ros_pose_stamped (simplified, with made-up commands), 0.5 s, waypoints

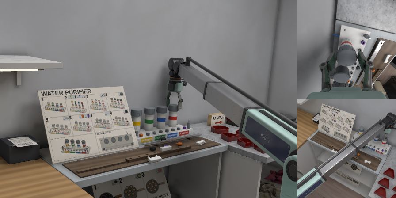R 992 -350 143, 0 0 -100, -97 -25 0, 64. Base. Camera -327 943 495, 75 -64 -17, -64 -77 6
pose: {position: {x: 0.9920, y: -0.3500, z: 0.1431}, orientation: {x: 0.790, y: -0.613, z: -0.001, w: 0.001}}
gripper: {position: 0.0639}
base: {forward: 0.0000, left: 0.0000, turn_left: 0.000}

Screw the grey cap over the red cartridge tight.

pose: {position: {x: 0.9920, y: -0.3500, z: 0.1426}, orientation: {x: 0.622, y: -0.783, z: -0.002, w: 0.001}}
gripper: {position: 0.0239}
base: {forward: -0.0002, left: 0.0000, turn_left: 0.000}
